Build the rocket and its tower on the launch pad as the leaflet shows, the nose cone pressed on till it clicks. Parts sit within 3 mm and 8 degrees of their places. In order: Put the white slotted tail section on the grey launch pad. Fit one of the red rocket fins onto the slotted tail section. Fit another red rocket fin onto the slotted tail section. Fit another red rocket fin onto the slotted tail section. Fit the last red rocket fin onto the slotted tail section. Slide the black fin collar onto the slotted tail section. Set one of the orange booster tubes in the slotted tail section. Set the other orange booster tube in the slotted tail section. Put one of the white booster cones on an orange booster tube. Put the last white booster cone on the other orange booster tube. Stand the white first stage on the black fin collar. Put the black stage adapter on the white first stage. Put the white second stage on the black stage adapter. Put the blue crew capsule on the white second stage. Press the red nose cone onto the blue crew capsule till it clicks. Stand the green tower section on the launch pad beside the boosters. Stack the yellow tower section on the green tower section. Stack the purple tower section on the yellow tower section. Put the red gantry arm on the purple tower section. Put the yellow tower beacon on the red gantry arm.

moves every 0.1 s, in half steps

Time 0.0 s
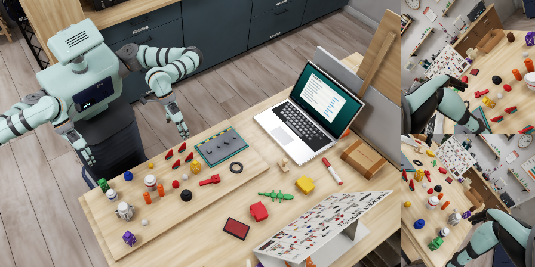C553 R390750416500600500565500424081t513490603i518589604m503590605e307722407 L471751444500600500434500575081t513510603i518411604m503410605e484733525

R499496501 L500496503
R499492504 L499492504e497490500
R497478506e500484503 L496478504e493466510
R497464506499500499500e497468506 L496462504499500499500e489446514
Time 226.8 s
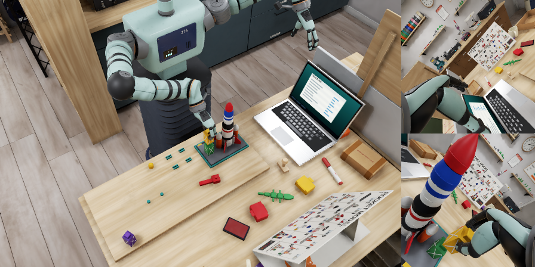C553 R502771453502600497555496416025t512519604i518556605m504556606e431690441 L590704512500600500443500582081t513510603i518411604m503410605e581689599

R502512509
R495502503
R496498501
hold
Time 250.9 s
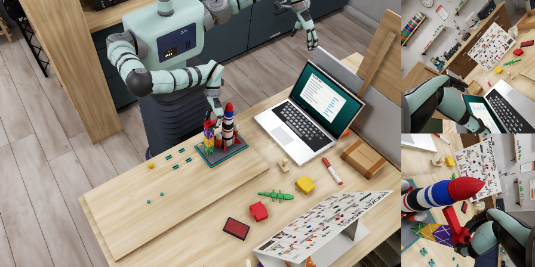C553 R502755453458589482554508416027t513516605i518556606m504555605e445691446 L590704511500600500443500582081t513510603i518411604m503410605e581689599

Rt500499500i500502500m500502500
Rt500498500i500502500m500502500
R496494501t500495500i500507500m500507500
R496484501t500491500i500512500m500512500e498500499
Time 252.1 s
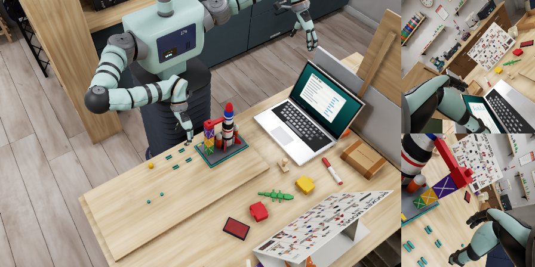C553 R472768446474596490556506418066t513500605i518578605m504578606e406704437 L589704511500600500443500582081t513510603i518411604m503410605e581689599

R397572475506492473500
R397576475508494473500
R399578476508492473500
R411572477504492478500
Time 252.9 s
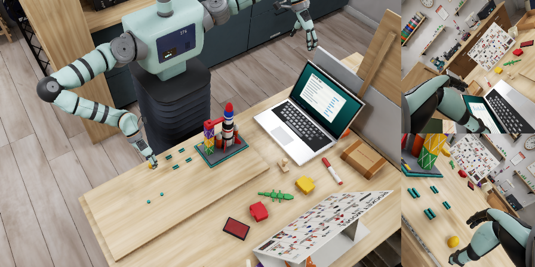C553 R439796437503600497563496423066t513500605i518578605m504578606e363709457 L589704511500600500443500582081t513510603i518411604m503410605e581689598

hold
hold
hold
hold
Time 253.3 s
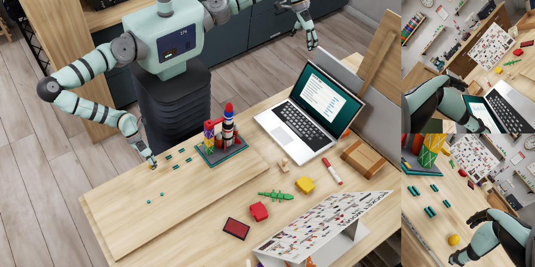C553 R439796437503600496563495423066t513500605i518578605m504578606e363709457 L589704511500600500443500582081t513510603i518411604m503410605e581689598

hold
R501498498
R502498499
hold
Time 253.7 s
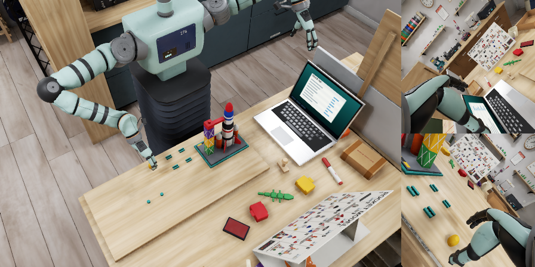C553 R439796436503600497563496423066t513500605i518578605m504578606e363709457 L590704511500600500443500582081t513510603i518411604m503410605e581689598

hold
hold
R499510502t500504500i500494500m500495500e509506492
R500524500t500510500i500488500m500489500
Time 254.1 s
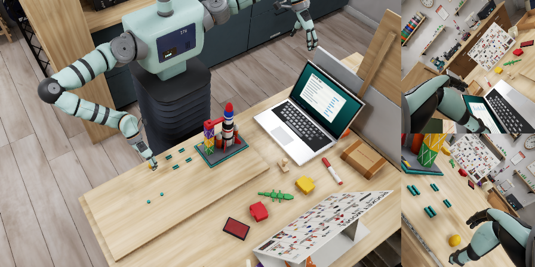C553 R439798436503600496563495423061t513502605i518575605m504575606e364710456 L590703511500600500443500582081t513510603i518411604m503410605e581689598

R500528500t500510500i500487500m500488500
R498528501t500510500i500488500m500488500
R498520501t500509500i500488500m500488500
R499512502t500510500i500488500m500487500
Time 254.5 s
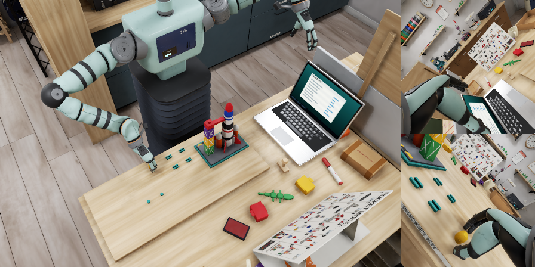C553 R439804436503600497563496423033t513514605i518559605m504560606e365714455 L590704511500600500443500582081t513510603i518411604m503410605e581689599

R499504502t500510500i500489500m500488500
Rt500511500i500495500m500494500
Rt500502499m500498499
Rt500505499i500496499m500498499
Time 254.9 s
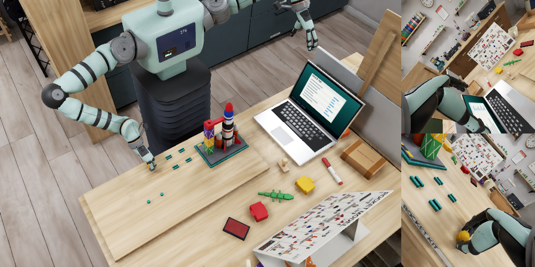C553 R439805436503600496563496423018t513522605i518553606m504551605e365715454 L589704511500600500443500582081t513510603i518411604m503410605e581689599

R499496502t501508497i499492497m500496498
R501486502t501510497i499491497
R503474503t501510497i499491497m500496499
R519456506500496500500
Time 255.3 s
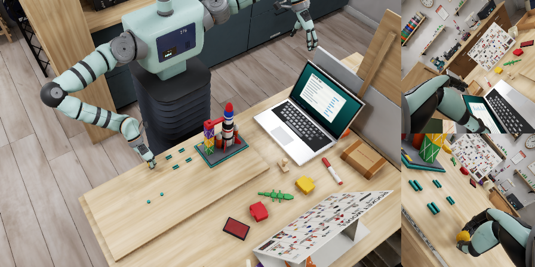C553 R440801437503600496564496423015t512523604i517551605m504549604e365713455 L589704511500600500443500582081t513510603i518411604m503410605e581689599

R540440512500492500500
R560424516499484502500
R573410520499476502500
R581404522501470502500
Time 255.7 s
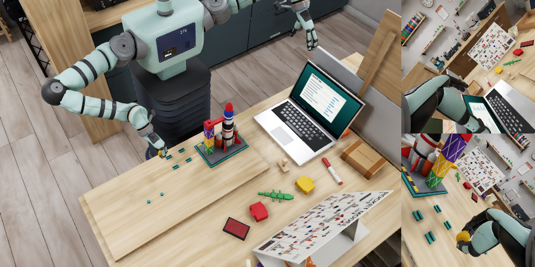C553 R457781441502600497576497435014t512523604i517551605m504548605e371706451 L590704511500600500443500582081t513510603i518411604m503410605e581689599

R585404523501468502500e546462472
R586404526499468502500
R587404524499468502500
R587406524499466502500
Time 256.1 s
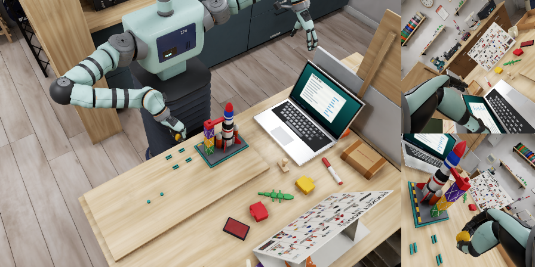C553 R474763445501600496589498454014t512523604i517551605m504548605e380700446 L590704511500600500443500582081t513510603i518411604m503410605e581689599

R591410525499466502500
R593416526500470500500
R590426527500472500500
R580448524500478500500
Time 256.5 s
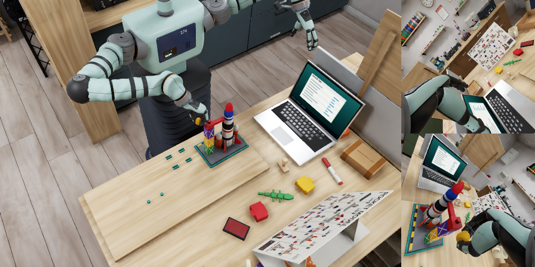C553 R494746451500600496597499475014t512523604i517551605m504548605e398693441 L590704511500600500443500582081t513510603i518411604m503410605e581689599

R567474520500486500500
R540498512
R513512506
R499512502
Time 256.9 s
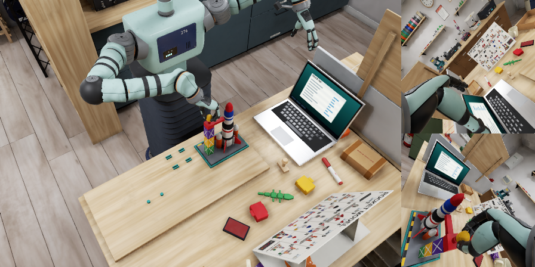C553 R503746453500600496598499479014t512523604i517551605m504548605e409693439 L590704511500600500443500582081t513510603i518411604m503410605e581689599

hold
R496498501
Rt503510498
hold
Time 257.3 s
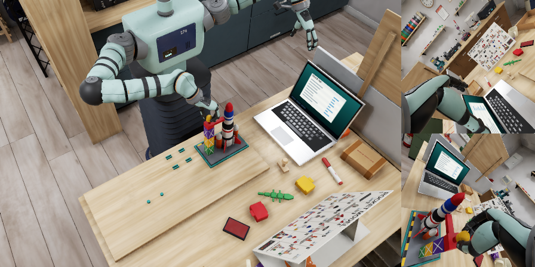C553 R502746453500600496598499479014t513523604i517551605m504548605e409693439 L590704511500600500443500582081t513510603i518411604m503410605e581689599

hold
R496498501
hold
hold
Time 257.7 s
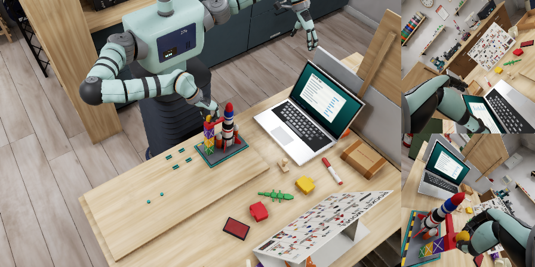C553 R502746453500600496598499479014t513523604i517551605m504548604e408693439 L590704511500600500443500582081t513510603i518411604m503410605e581689599

hold
hold
Rt500510498
R498498506499500498500
R498498508497500497500
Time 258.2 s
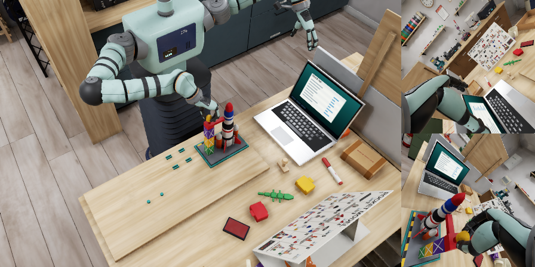C553 R502747454501600495598498479014t512522604i517551605m504548604e408693439 L590704511500600500443500582081t513510603i518411604m503410605e581689599

R496498507495500496500
R496498505
R497500503
R498504501
